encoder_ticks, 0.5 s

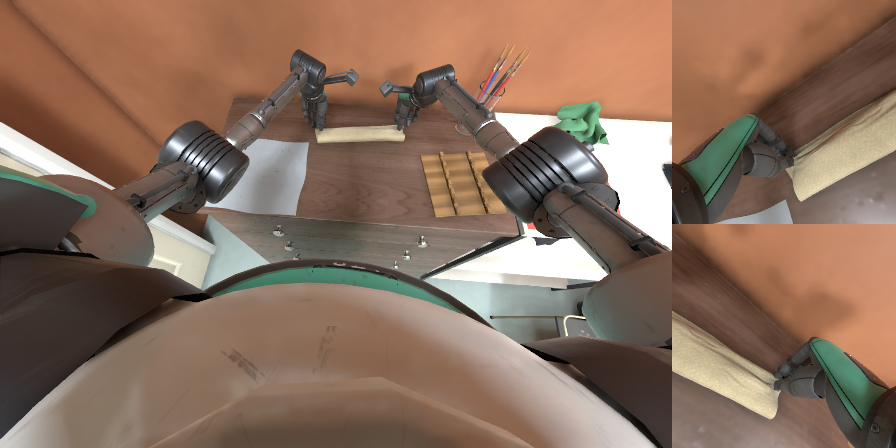R joints 60 5 -55 31 40 -46 15, 666 -105 177, -8 -2 -100, 98 16 -8, 0, tips 15 39 126, 23 52 126, 4 51 127, -13 47 122, -28 49 109. L joints 51 7 -35 44 18 -65 31, 629 143 175, -22 -4 -97, -96 -16 23, 0, tips 15 -39 126, 22 -50 126, 4 -48 126, -13 -47 121, -28 -49 109. Torso joints 355. Base. Head 9 66. Camera 72 9 720, 38 6 -92, 15 -99 0
2732,2109,1419,2403,2499,1526,2221,0,15,39,126,23,52,126,4,51,127,-13,47,122,-28,49,109,2628,2123,1645,2547,2254,1309,2400,0,15,-39,126,22,-50,126,4,-48,126,-13,-47,121,-28,-49,109,355,0,0,2048,2146,2797

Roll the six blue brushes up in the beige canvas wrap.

2739,2094,1423,2369,2505,1545,2206,0,16,56,121,21,42,123,4,45,124,-13,47,122,-28,49,109,2638,2116,1645,2520,2254,1322,2394,0,16,-54,121,21,-42,123,5,-45,124,-13,-47,121,-28,-49,109,355,0,0,2048,2144,2796
